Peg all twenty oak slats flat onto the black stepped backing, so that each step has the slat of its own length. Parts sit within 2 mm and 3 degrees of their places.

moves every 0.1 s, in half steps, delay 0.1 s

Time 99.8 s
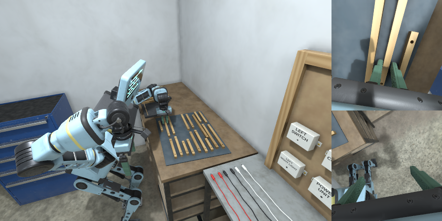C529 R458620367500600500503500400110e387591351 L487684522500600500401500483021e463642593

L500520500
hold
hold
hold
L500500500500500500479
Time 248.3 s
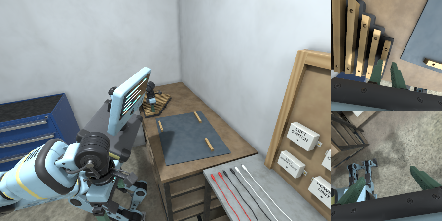C529 R453620325500600500492500400110e382591316 L463674557500600500531500405021e387635571

L575498430500468500500e611506533
L575502423500468500500e626524529
L571500418498468499500
L567500417498468499500
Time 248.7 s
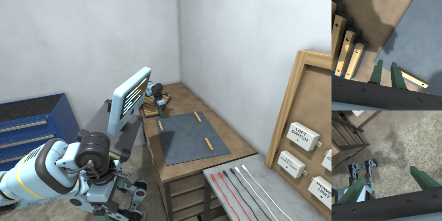C529 R453620325500600500491500400110e382591316 L479674542500600501551500414021e410636578

L567500417500468500500
L568500416500468500500
L570500417498466499500e638548462
L570500417498466499500e623522452
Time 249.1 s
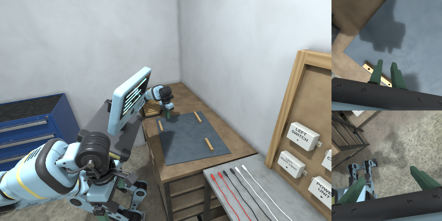C529 R454620325500600500492500400110e382591316 L494673524500600500570500429021e442648577

L571500418501468498500e610498447
L571500418501470498500e592478447
L573498419498468499500e579462445
L572500421498468499500e570456444
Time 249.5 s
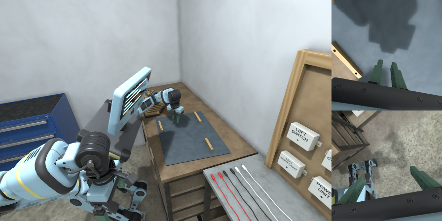C529 R454620325500600500492500400110e382591316 L509673506500600500585500448021e467649566

L572502421498468499500e566454439
Re502506501 L572500421498468499500e564460432
L572498421498468499500e563476427
Re499498502 L573500419498468499500e560484420
